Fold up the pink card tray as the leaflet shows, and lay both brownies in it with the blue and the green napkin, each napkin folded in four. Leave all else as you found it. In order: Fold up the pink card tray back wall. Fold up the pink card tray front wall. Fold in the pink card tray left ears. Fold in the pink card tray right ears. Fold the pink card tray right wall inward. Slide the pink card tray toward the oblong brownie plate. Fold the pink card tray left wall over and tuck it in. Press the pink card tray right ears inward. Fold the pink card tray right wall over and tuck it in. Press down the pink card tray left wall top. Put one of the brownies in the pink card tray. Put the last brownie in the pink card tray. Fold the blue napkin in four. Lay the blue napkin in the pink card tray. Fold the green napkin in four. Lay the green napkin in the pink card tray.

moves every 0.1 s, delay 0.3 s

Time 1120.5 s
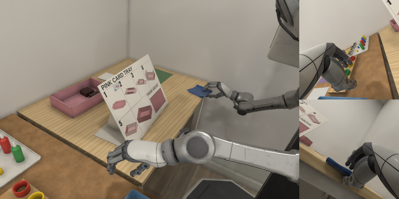C533 R605655521425553540454415525029t515528634i525574635m507572635r488570632e691599441 L491621344458591505590542490044t514480634i525419635m507419635r489418631e619579317

Rt501504500i500497500m500495500r500494500
Rt501504500i500497500m500495500r500494500
Rt501504500i500497500m500495500r500494499
Rt501504500i500497500m500495499r500494499
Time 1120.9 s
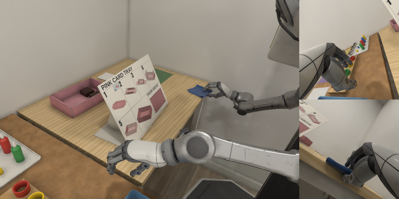C533 R605655521425553540454415525019t516533634i525571635m507565635r488562632e691599441 L491621344458591505590542490044t514480634i525419635m507419635r489418631e619579317

Rt501504500i500496500m500494499
Rt501504500m500495500
Rt501504500i500496500m500495500
Rt500500499i500496501m500495500
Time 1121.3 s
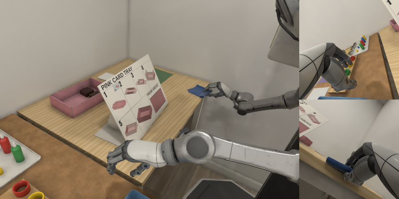C533 R605655521425553540454415525008t517538634i525566635m507558635r488554631e691599441 L491621344458591505590542490044t514480634i525419635m507419635r489418631e619579317

Rt500500499i500496500
Ri500494500m500498499
Rt500501500i500494500
Ri500494500
